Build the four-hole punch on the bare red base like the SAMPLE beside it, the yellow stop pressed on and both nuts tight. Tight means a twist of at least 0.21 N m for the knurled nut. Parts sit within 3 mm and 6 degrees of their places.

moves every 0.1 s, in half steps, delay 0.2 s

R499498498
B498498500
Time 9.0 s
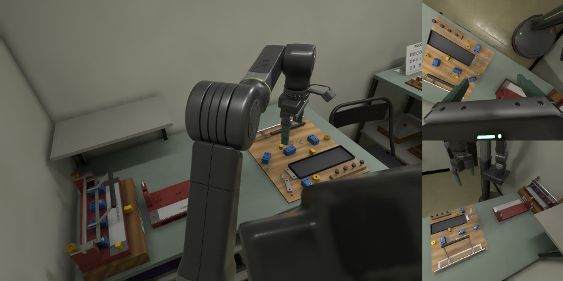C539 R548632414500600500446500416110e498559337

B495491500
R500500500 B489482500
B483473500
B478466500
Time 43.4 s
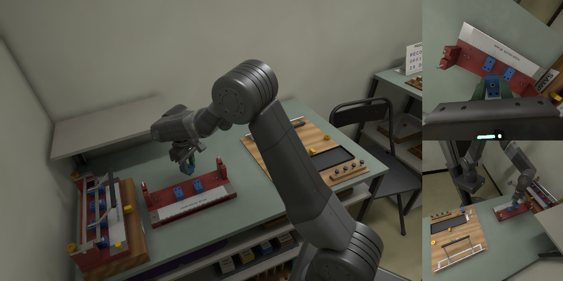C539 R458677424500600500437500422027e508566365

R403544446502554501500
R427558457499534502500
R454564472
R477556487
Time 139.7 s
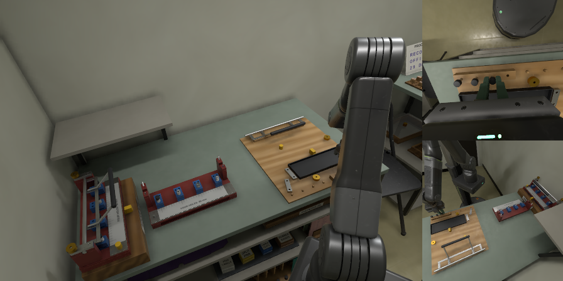C539 R611701437500600500407500464014e580568391

R500476500
R496452499
R478436496
R452434492
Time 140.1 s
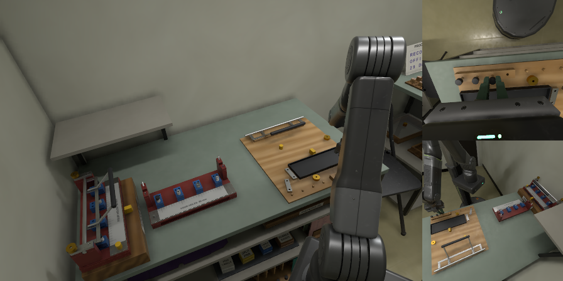C539 R611698437500600500407500464014e580567390

R418450488
R389472486
R374486483
R372488482
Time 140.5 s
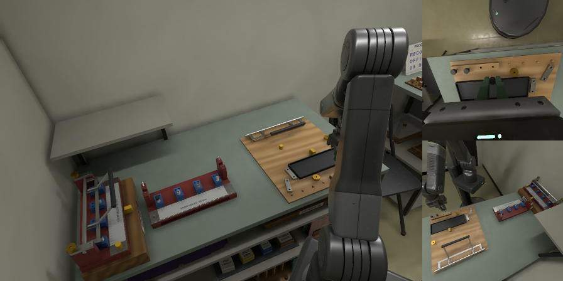C539 R598687435501600500407501464013e573559381

R374490483
R374492481
R372492481
R372492482
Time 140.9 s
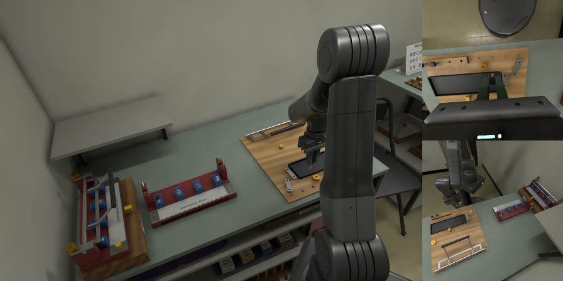C539 R571684432501600500407501464013e559555375

R372492482
R372492482
R372490482
R374490483
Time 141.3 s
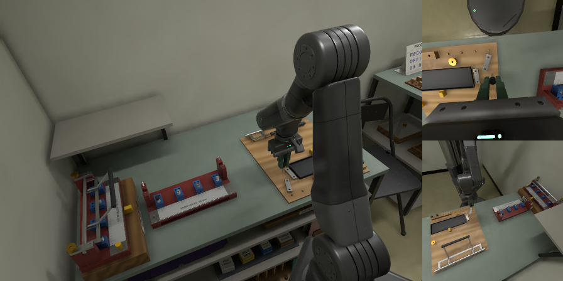C539 R544683428501600500407501464013e548553369

R374492483
R372492482
R372492482
R372490482
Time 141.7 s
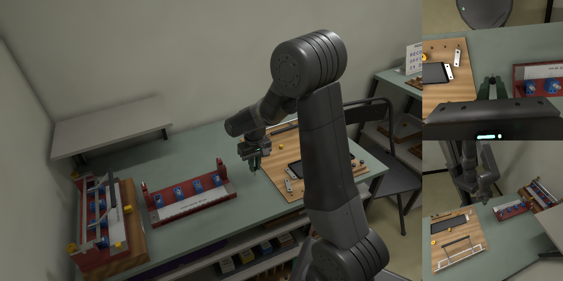C539 R517681424501600500407501464013e537554365

R371492484
R373492485
R374492483
R374490483
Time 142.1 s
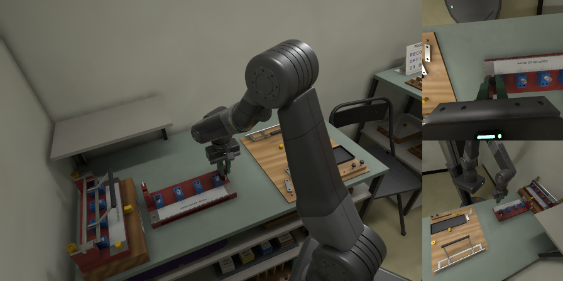C539 R490679421501600500407501464013e525556363

R378492482
R384494484
R400502485
R420512489
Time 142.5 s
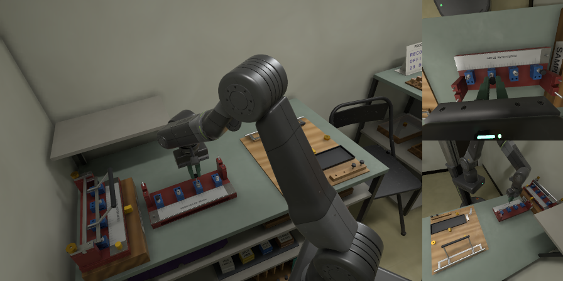C539 R463678417501600500407501464013e512562362

R450522493
R474526496
R490518497
hold
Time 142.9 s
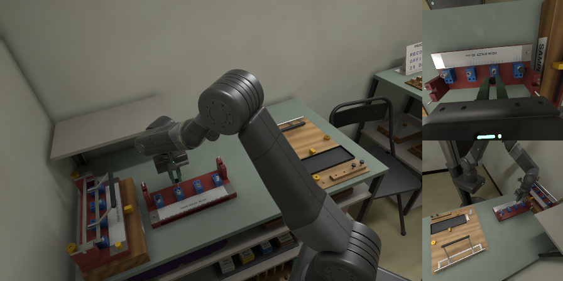C539 R448681416501600500407501464013e502568362

hold
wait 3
R504498499
hold
hold
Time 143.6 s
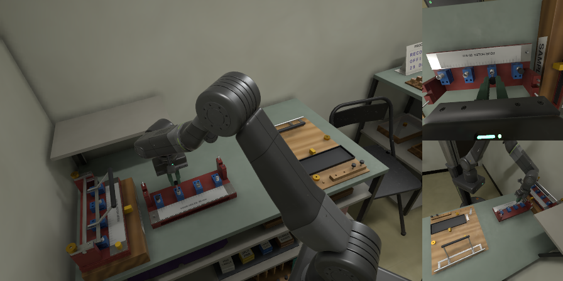C539 R447683415500600500407500464013e501570363

hold
R502500499
R502502499
R502506499
R502508499
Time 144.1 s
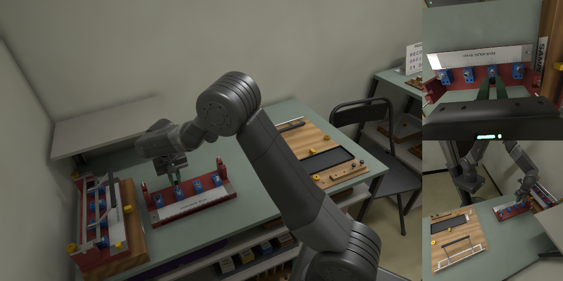C539 R448683415500600500407500464013e501570363

R502510499
R501510498
R500510500
R500508500
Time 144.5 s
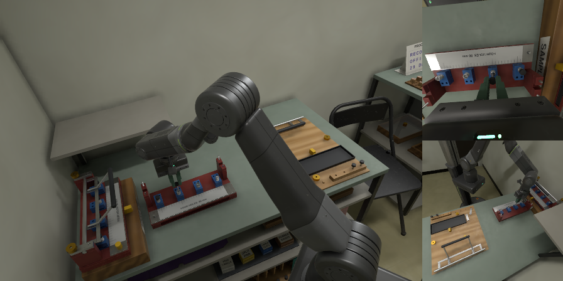C539 R448685415500600500407500464013e500570363

R502508499
R502508499
R502510499
R501510498
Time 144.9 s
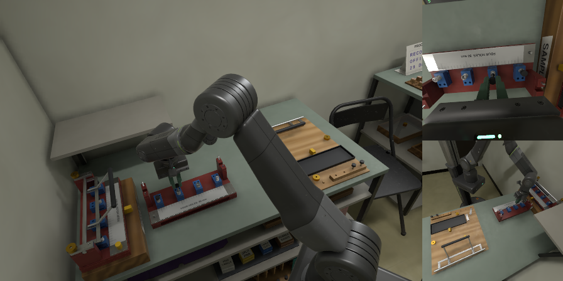C539 R448687416500600500407500464013e499571364

R502510499
R502510499
R502510499
R501508498
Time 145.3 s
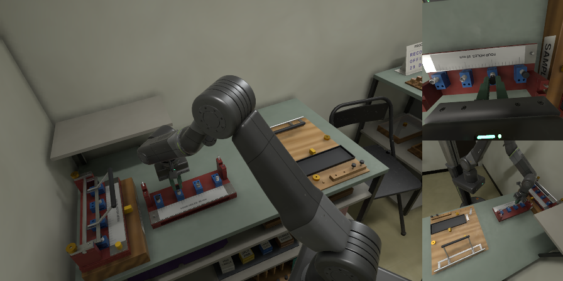C539 R448689415500600500407500464013e498572364

R501508498
R502510499
R502508499
R502504501
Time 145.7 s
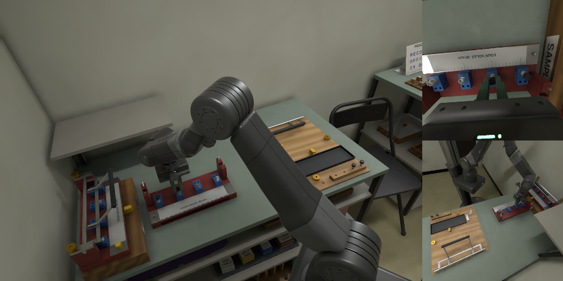C539 R448692415500600500407500464013e497573365

hold
hold
R501500498
R501500498500500500510
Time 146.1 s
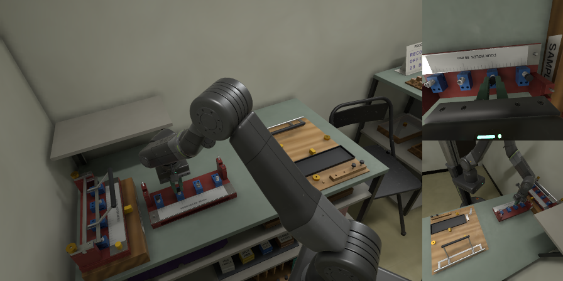C539 R448693416500600500407500464013e497574365

R501500498500500500509
hold
hold
hold
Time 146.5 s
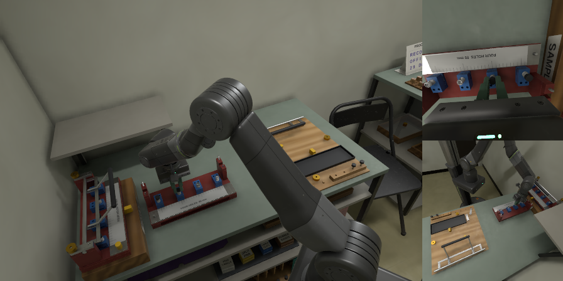C539 R448693415500600500407500464013e497574365

hold
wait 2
R508476500
R520456502
R551450505
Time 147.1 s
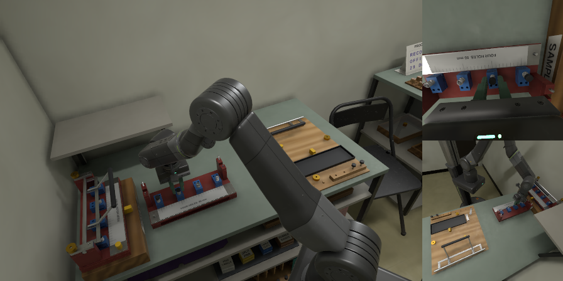C539 R448693415500600500407500464022e497574365

R581462510500500500506
R608478516
R622492518
R628500518
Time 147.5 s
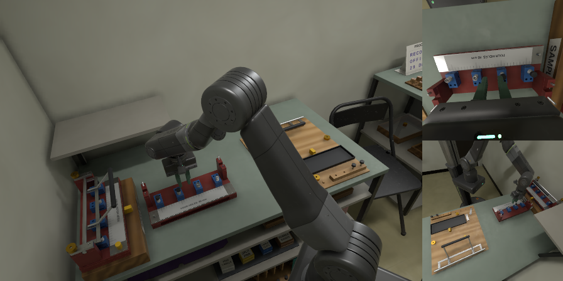C539 R457685417500600500407500464022e505567364

R631504516
R631504516
R630502518
R628502518
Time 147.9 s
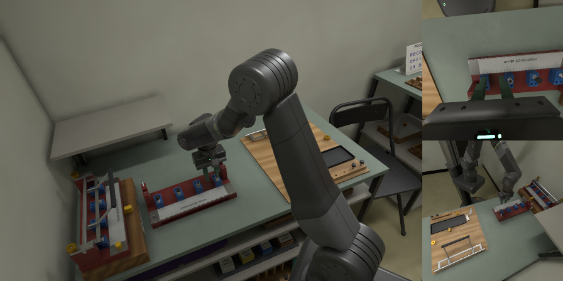C539 R484684421500600499407500464028e519560365

R629504516
R631504516
R630504518
R628502518
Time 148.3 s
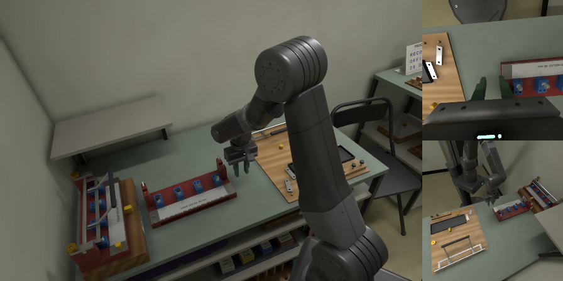C539 R512685425500600499407499464028e531556368

R628502518
R630502518
R630504518
R628504518
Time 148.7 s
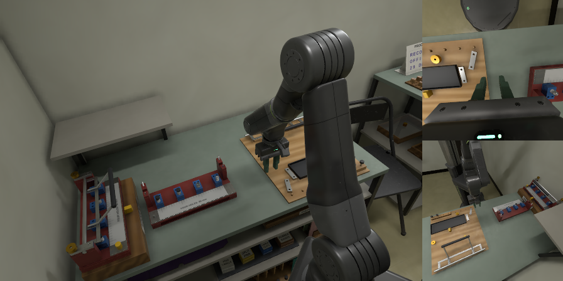C539 R539686429500600499407499464028e544555371

R628504518
R630504518
R630504518
R628504518
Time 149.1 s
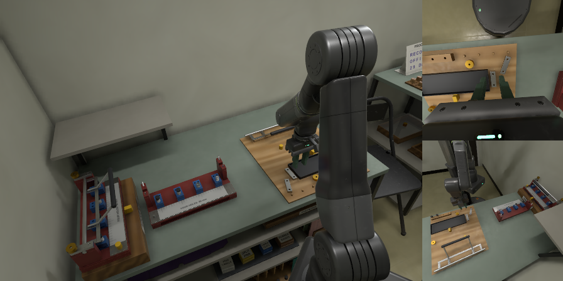C539 R567687433499600499407499464028e556556376

R628502519
R626504519
R622506518
R604512514
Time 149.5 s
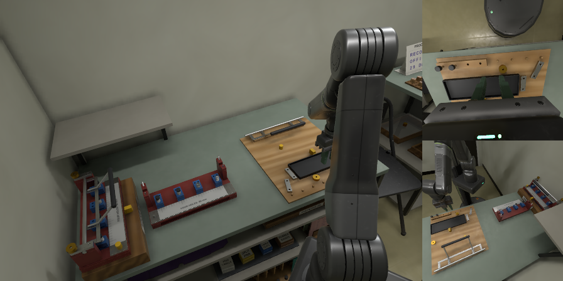C539 R595688436500600499407499464028e570559381

R582520512
R552528509
R526530504
R508520500
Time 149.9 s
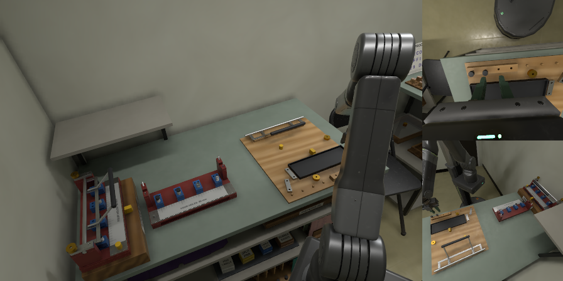C539 R617691440500600499407499464028e582565387

hold
hold
hold
hold
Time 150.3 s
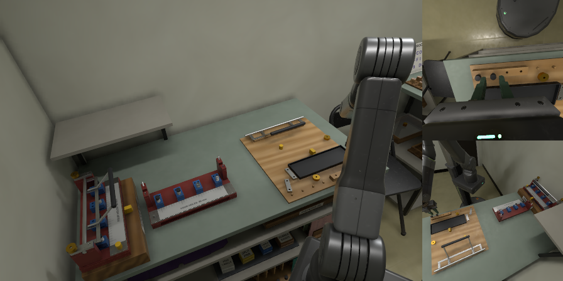C539 R621695440500600500407500464028e585568390

hold
R496498499
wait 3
R498514499
R498528499502500501500
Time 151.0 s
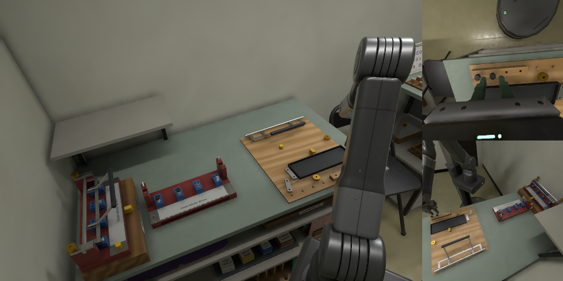C539 R621695440500600500407500464028e584568390

R498530499
R499522498
R499512498
hold
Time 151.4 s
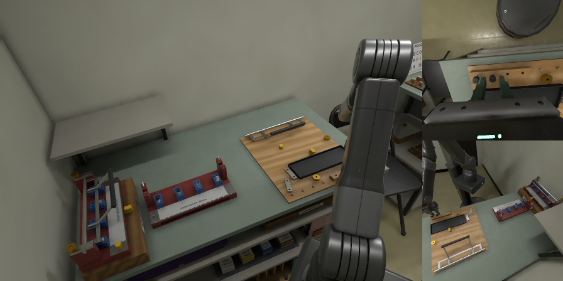C539 R621700441500600500407500464028e585570392

hold
R498498499500500500472
hold
hold
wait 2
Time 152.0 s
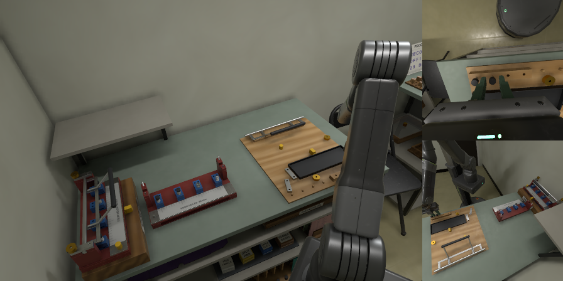C539 R621701441500600500407500464028e586571393

hold
hold
hold
R499476498
R494450498
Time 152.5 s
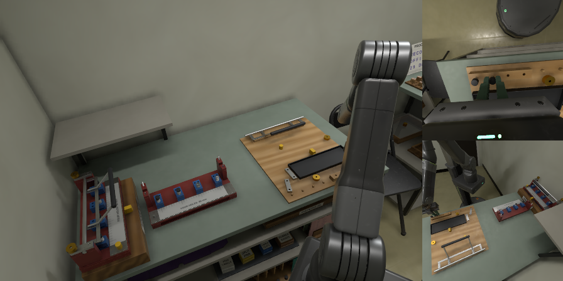C539 R621701441500600500407500464014e586571393

R476432497
R450434493
R414450489
R385472486
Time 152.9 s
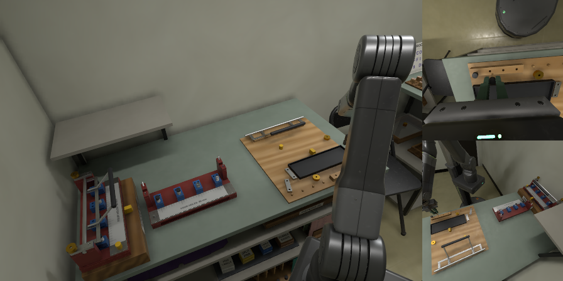C539 R617691440500600500407500464013e583566388

R371486484
R369490484
R369490484
R369490484
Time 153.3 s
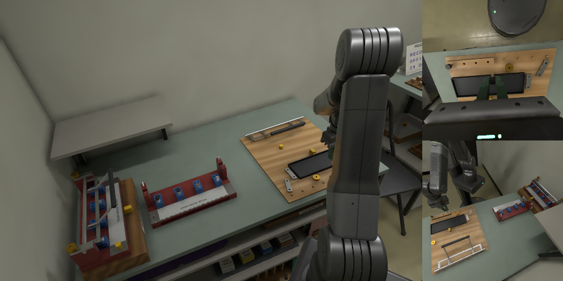C539 R593685437500600500407500464013e570559380

R369490484
R369492484
R369492484
R369490484
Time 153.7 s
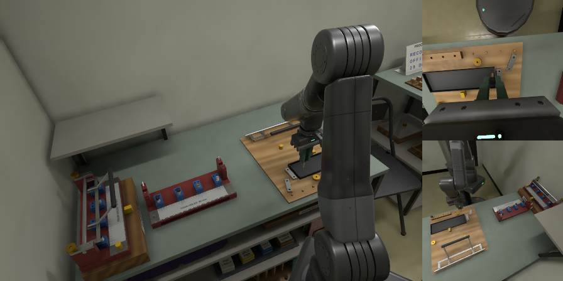C539 R565683434501600500407501464013e557555375

R369490484
R369490484
R369490484
R369490486
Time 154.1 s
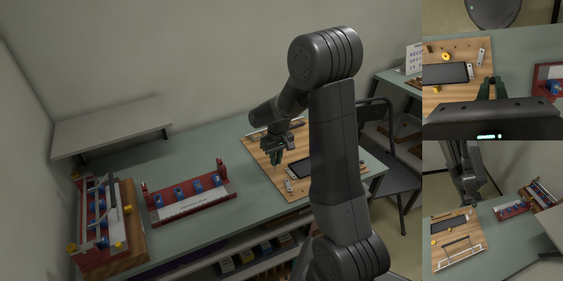C539 R538681431501600500407501464013e545554370

R369490486
R369490484
R369490484
R371492484
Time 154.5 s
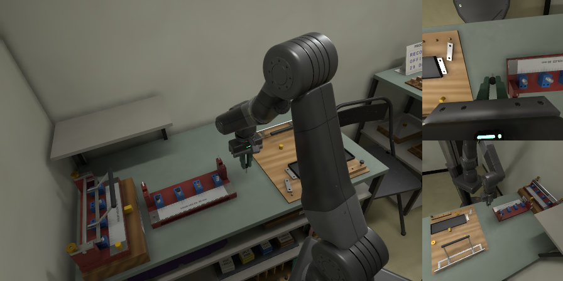C539 R510679428501600500407501464013e534555366

R373492485
R377492486
R395502487
R416512489
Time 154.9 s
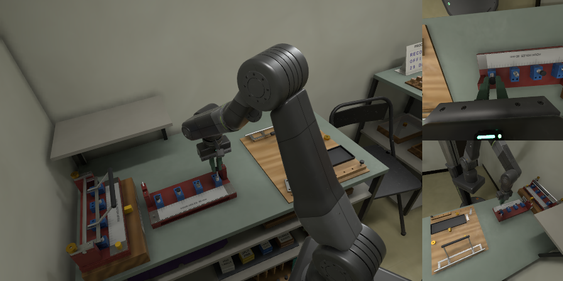C539 R482678424501600500407501464013e522559365

R445522494
R472526496
R490518497
R498506499
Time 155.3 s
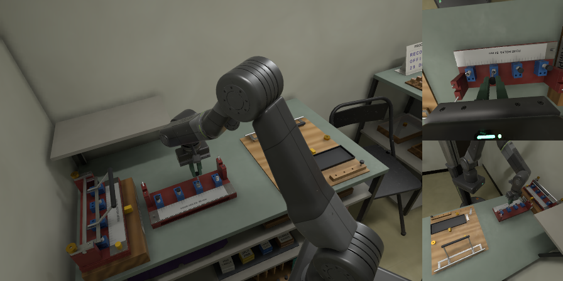C539 R466681423500600500407500464013e511564365

hold
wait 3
R502498499
R505498497
hold
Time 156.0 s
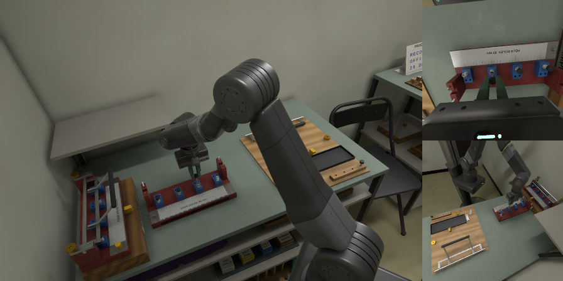C539 R465683423500600500407500464013e510565366

R502498499
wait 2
R501500498
R500504500
R502508501
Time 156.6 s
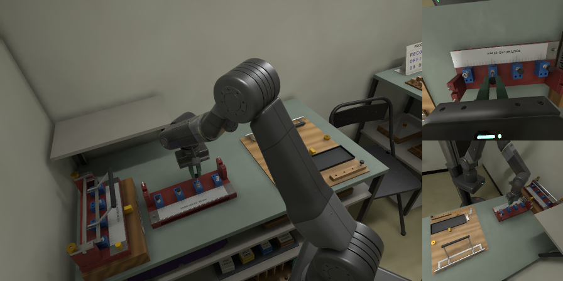C539 R466683423500600500407500464013e510565366

R502508501
R502508499
R501510498
R501510498
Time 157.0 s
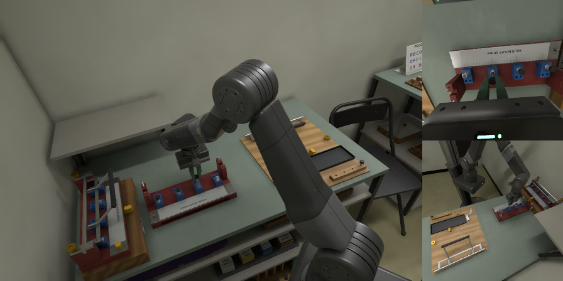C539 R466685423500600500407500464013e509566367

R501510498
R501508498
R502508499
R502510499
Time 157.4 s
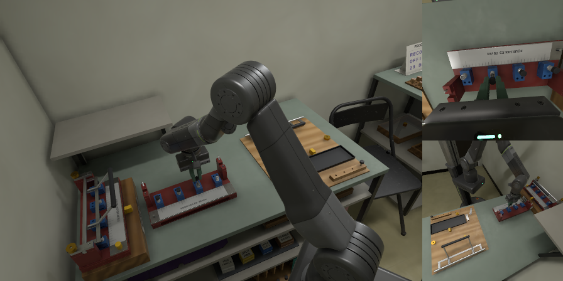C539 R466687423500600500407500464013e508567368

R502510499
R501510498
R501510498
R501510498
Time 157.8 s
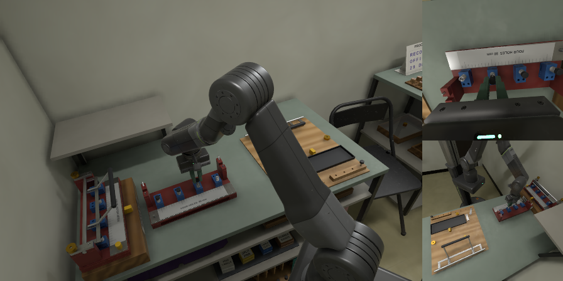C539 R466689423500600500407500464013e507568368

R502508499
R502508499
R501510498
R501508498
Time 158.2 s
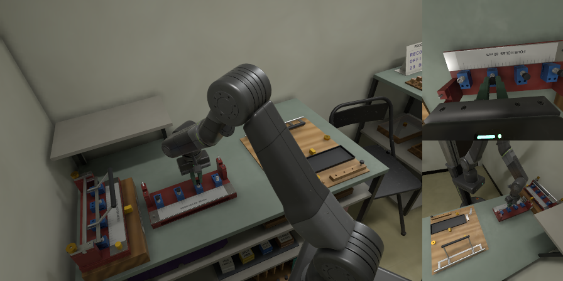C539 R466692423500600500407500464013e506569369

hold
hold
R502500499500500500510
R502500499500500500509
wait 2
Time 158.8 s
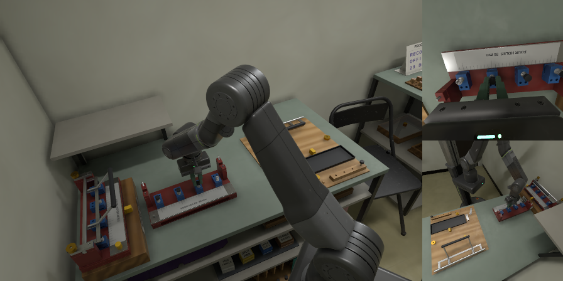C539 R466693423500600500407500464013e506570370

hold
hold
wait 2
R506474500
R516450501
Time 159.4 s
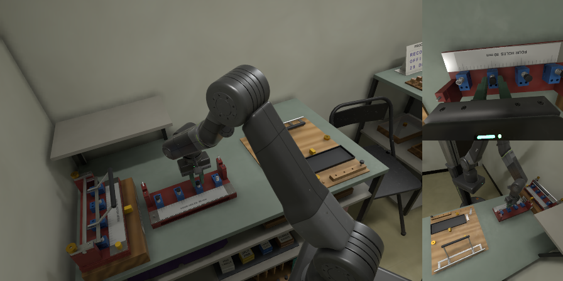C539 R466693423500600500407500464022e506570370

R547442504
R579450509500500500506
R607468513
R625486514
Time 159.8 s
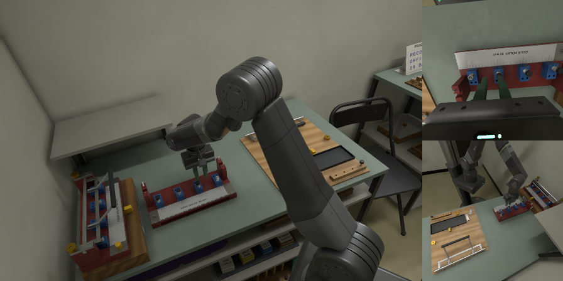C539 R473684424500600500407500464022e511565367

R633500515
R635504515
R633506517
R633506515
